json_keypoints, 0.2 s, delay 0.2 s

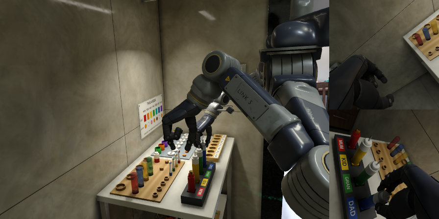R 371 -142 134, -1 0 -100, 68 73 0, 19, tips 14 29 124, 24 63 126, 5 63 125, -10 43 56, -22 42 51. L 342 277 304, 0 0 -100, -100 1 0, 14, tips 15 -27 124, 15 -67 126, 6 -44 74, -10 -40 66, -21 -39 60. Base. Camera 154 843 545, 36 -90 -23, -93 -36 -6
{"right": {"points": [371.9, -142.6, 254.3, 357.9, -156.4, 134.4, 384.4, -128.1, 134.3], "thumb": [14.5, 29.2, 124.2], "index": [23.9, 63.0, 125.7], "middle": [5.1, 62.8, 124.7], "ring": [-9.9, 42.9, 55.8], "little": [-21.8, 41.9, 51.0]}, "left": {"points": [341.5, 277.1, 423.5, 324.8, 277.5, 303.5, 358.6, 277.1, 303.6], "thumb": [14.8, -26.6, 124.0], "index": [15.0, -67.3, 125.7], "middle": [6.4, -43.5, 74.2], "ring": [-9.8, -40.4, 66.1], "little": [-21.1, -38.8, 59.8]}, "base": [0.0, 0.0, 0.000]}

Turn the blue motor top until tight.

{"right": {"points": [373.4, -142.7, 253.8, 361.5, -144.4, 133.8, 385.0, -141.7, 133.8], "thumb": [18.9, 56.8, 114.1], "index": [21.3, 47.8, 120.5], "middle": [5.1, 50.4, 119.2], "ring": [-10.1, 43.2, 55.6], "little": [-21.5, 41.9, 50.9]}, "left": {"points": [341.7, 277.2, 423.3, 325.0, 277.6, 303.3, 358.8, 277.3, 303.3], "thumb": [14.9, -25.8, 124.0], "index": [14.9, -67.0, 125.6], "middle": [6.2, -43.6, 74.2], "ring": [-9.9, -40.5, 66.1], "little": [-20.9, -38.7, 59.8]}}
